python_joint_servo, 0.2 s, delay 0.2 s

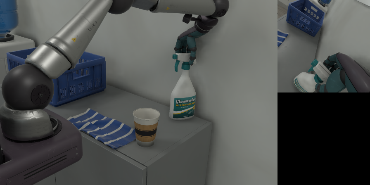R joints 0 55 -34 46 64 91 -100, 682 -31 245, 0 0 -100, 26 96 -1, 47, tips 15 15 125, 21 78 125, 4 77 125, -13 78 122, -27 80 109. Torso joints 720. Camera -257 -625 544, 70 61 -37, 67 -75 2
arm.servo_j([0.003, 0.963, -0.602, 0.802, 1.118, 1.594, -1.750])
arm.gripper.move(0.047)
arm.move_thumb(0.015, 0.015, 0.125)
arm.move_index(0.021, 0.078, 0.125)
arm.move_middle(0.004, 0.077, 0.125)
arm.move_ring(-0.013, 0.078, 0.122)
arm.move_little(-0.027, 0.080, 0.109)
torso.move(0.720)

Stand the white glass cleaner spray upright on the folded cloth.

arm.servo_j([0.003, 0.962, -0.602, 0.804, 1.117, 1.593, -1.751])
arm.gripper.move(0.035)
arm.move_thumb(0.015, 0.022, 0.125)
arm.move_index(0.021, 0.073, 0.125)
arm.move_middle(0.004, 0.072, 0.125)
arm.move_ring(-0.013, 0.073, 0.122)
arm.move_little(-0.027, 0.076, 0.109)
